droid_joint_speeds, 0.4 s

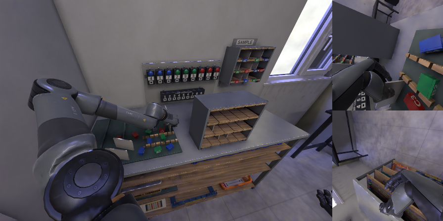R joints 28 73 -55 104 3 -18 -124, 676 -268 76, 86 49 11, 24 -20 -95, 40, tips 17 19 123, 26 75 125, 6 75 125, -15 75 121. L joints 82 110 -114 123 33 -17 17, 541 431 73, 36 44 -82, -72 69 6, 20, tips 17 -29 124, 25 -65 125, 6 -65 125, -13 -40 67. Torso joints 624. Base. Head 44 33. Camera 115 62 549, 61 58 -54, 69 -72 0

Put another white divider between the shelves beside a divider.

[0.00, 0.00, 0.00, 0.00, 0.00, 0.00, 0.00, 0.59, 0.000, 0.000, 0.000, 0.000, 0.000, 0.000, 0.000, 0.000, 0.000, 0.000, 0.000, 0.000, 0.00, 0.00, 0.00, 0.00, -0.01, 0.00, 0.01, 0.92, 0.000, -0.018, 0.000, -0.002, 0.016, 0.000, 0.000, 0.015, 0.000, 0.000, 0.000, 0.000, 0.000, 0.000, 0.000, 0.000, 0.00, 0.00]
